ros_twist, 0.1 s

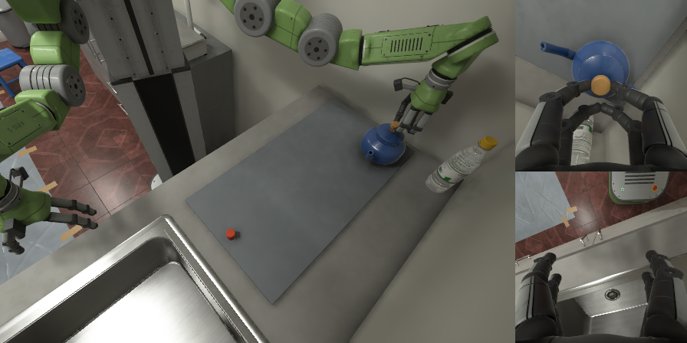R 431 -307 85, 0 0 -100, 0 100 0, 126, tips 18 -74 147, 18 74 147, -18 74 147, -18 -74 147. L 503 629 146, 0 0 -100, -73 68 0, 21, tips 18 18 146, 18 -19 146, -18 -5 141, -18 5 141. Base. Camera 790 4 652, -49 27 -83, 40 91 5

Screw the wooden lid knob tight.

right_twist: {linear: {x: 0.000, y: 0.000, z: 0.000}, angular: {x: 0.00, y: 0.00, z: 0.00}}
right_gripper: {position: 0.126}
right_thumb: {thumb_x: 0.000, thumb_y: 0.000, thumb_z: 0.000}
right_index: {index_x: 0.000, index_y: 0.000, index_z: 0.000}
right_middle: {middle_x: 0.000, middle_y: 0.000, middle_z: 0.000}
right_ring: {ring_x: 0.000, ring_y: 0.000, ring_z: 0.000}
left_twist: {linear: {x: 0.015, y: -0.034, z: 0.000}, angular: {x: 0.00, y: 0.01, z: -2.10}}
left_gripper: {position: 0.007}
left_thumb: {thumb_x: 0.000, thumb_y: 0.000, thumb_z: 0.000}
left_index: {index_x: 0.000, index_y: 0.000, index_z: 0.000}
left_middle: {middle_x: 0.000, middle_y: 0.000, middle_z: 0.000}
left_ring: {ring_x: 0.000, ring_y: 0.000, ring_z: 0.000}
cmd_vel: {linear: {x: 0.000, y: 0.000}, angular: {z: 0.00}}
